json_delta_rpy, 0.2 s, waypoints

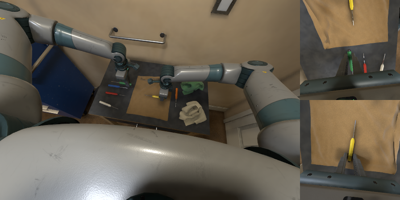R 458 -23 777, 0 0 -100, 100 -4 0, 23. L 500 219 832, 0 0 -100, -100 3 0, 14. Base. Camera 115 10 1471, 41 6 -91, 15 -99 0

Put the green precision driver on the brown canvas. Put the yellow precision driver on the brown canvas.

{"right": {"position": {"x": -0.1, "y": 0.5, "z": 17.1}}, "left": {"position": {"x": 0.2, "y": -0.3, "z": 0.3}, "grip": 0.00}, "base": {"forward": 0.1, "left": 0.0, "turn_left": 0.0}}
